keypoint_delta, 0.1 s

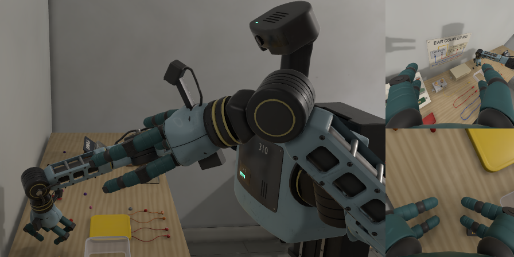R -370 736 1254, 9 94 33, 96 0 -28, 34, tips 19 -25 110, 19 25 110, -19 25 110, -19 -25 110. L -68 220 615, -79 44 42, 41 -14 90, 112, tips 19 66 131, 19 -66 131, -19 -66 131, -19 66 131. Base. Camera 765, 2 29 96, 100 -6 0

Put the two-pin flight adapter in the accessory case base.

R501500496500500500508499497t500500500i500500500m500500500r500500500 L500500500500500500500500500 B500500500
